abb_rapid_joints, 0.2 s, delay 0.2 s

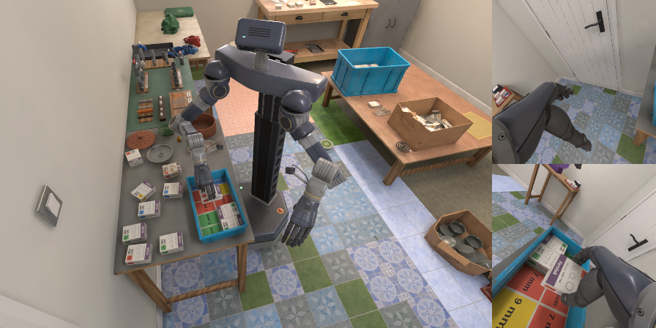R joints 37 47 -80 108 45 -64 7, 440 17 124, 8 11 -99, 58 80 14, 66, tips 15 7 124, 24 88 125, 6 88 125, -10 42 56, -22 42 51. L joints 77 58 -43 102 58 -94 13, 463 426 265, 10 -15 -98, -98 -21 -7, 96, tips 15 12 123, 21 -106 124, 4 -106 125, -13 -107 122, -28 -104 102. Torso joints 609. Base. Camera 911 540 1070, -55 -38 -74, -58 82 1
T_ROB_R: MoveAbsJ [37.1,46.9,-80.3,108.3,44.6,-64.3,6.6], vmax, fine, tool0;
T_ROB_R: g_MoveTo 66.3;
T_ROB_R: Set_thumb [15.0,6.6,124.4];
T_ROB_R: Set_index [24.0,87.7,125.3];
T_ROB_R: Set_middle [6.2,88.1,124.9];
T_ROB_R: Set_ring [-10.3,42.3,55.9];
T_ROB_R: Set_little [-21.9,41.8,51.0];
T_ROB_L: MoveAbsJ [76.5,57.6,-43.1,102.4,57.8,-93.9,12.8], vmax, fine, tool0;
T_ROB_L: g_MoveTo 96.0;
T_ROB_L: Set_thumb [15.1,12.0,123.1];
T_ROB_L: Set_index [21.1,-105.7,124.2];
T_ROB_L: Set_middle [4.0,-106.2,125.3];
T_ROB_L: Set_ring [-12.5,-106.9,121.5];
T_ROB_L: Set_little [-28.1,-104.4,102.2];
Set_torso [609.1];
Set_base [0.0,0.0,0.0];

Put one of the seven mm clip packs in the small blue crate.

T_ROB_R: MoveAbsJ [39.4,40.6,-87.1,117.5,33.6,-66.1,13.8], vmax, fine, tool0;
T_ROB_R: g_MoveTo 51.7;
T_ROB_R: Set_thumb [15.9,24.5,123.4];
T_ROB_R: Set_index [22.6,77.5,125.2];
T_ROB_R: Set_middle [6.5,78.8,123.9];
T_ROB_R: Set_ring [-10.6,42.6,55.7];
T_ROB_R: Set_little [-21.2,41.0,51.8];
T_ROB_L: MoveAbsJ [76.5,57.5,-43.2,102.4,57.6,-93.7,12.7], vmax, fine, tool0;
